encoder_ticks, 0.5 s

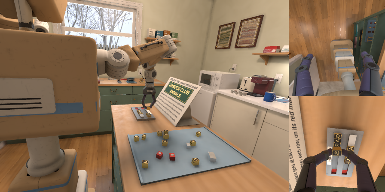R joints -38 117 14 100 -59 16 24, 317 -530 80, -1 0 -100, -5 100 0, 18, tips 0 -17 145, 0 17 146. L joints 124 2 -106 80 -82 35 -104, 400 89 241, 0 0 -100, 0 -100 0, 126, tips 0 75 146, 0 -74 147. Torso joints 533. Base. Camera -534 -234 416, 92 -28 -27, -28 -96 6
1613,3383,2205,3184,1376,2227,2318,18,0,-17,145,0,17,146,3462,2069,844,2958,1113,2449,863,126,0,75,146,0,-74,147,533,0,0,2048

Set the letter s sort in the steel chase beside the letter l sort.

1366,3562,2345,3031,1493,2295,2467,3,0,1,138,0,-9,134,3463,2068,847,2960,1112,2449,866,126,0,75,146,0,-74,147,533,0,0,2048
